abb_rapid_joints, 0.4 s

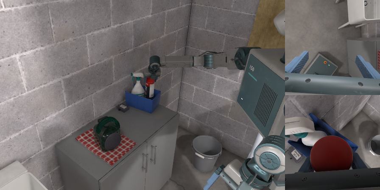R joints 0 64 82 -141 80 80, 456 -765 233, 5 -44 -90, -99 -11 0, 65. L joints 4 103 137 -90 69 84, 414 382 488, 31 -5 -95, 54 -81 22, 110. Torso joints 933. Camera 689 735 1074, -10 -84 -54, -99 10 3
T_ROB_R: MoveAbsJ [-0.1,64.1,81.9,-141.3,80.5,79.5], vmax, fine, tool0;
T_ROB_R: g_MoveTo 65.5;
T_ROB_L: MoveAbsJ [3.8,102.8,137.4,-90.4,68.5,84.4], vmax, fine, tool0;
T_ROB_L: g_MoveTo 110.0;
Set_torso [932.9];

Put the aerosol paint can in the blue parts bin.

T_ROB_R: MoveAbsJ [3.1,54.1,73.1,-150.6,75.5,75.2], vmax, fine, tool0;
T_ROB_R: g_MoveTo 91.5;
T_ROB_L: MoveAbsJ [4.6,101.4,137.5,-90.8,70.1,84.3], vmax, fine, tool0;
